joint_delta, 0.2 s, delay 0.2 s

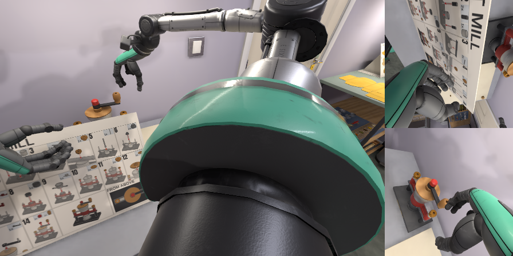R joints 38 116 -43 100 111 -44 -4, 405 -567 296, 3 -3 -100, 100 -9 3, 56, tips 15 11 124, 23 82 126, 6 82 125, -10 40 66, -21 39 59. L joints 82 -4 -75 66 103 -68 140, 419 -286 283, -27 -95 -17, 1 -18 98, 30, tips 15 -24 124, 21 -69 126, 4 -69 125, -12 -70 122, -28 -72 109. Torso joints 336. Base. Head -73 38. Camera 44 -83 565, 20 -76 -62, -96 -29 4

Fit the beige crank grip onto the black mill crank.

done
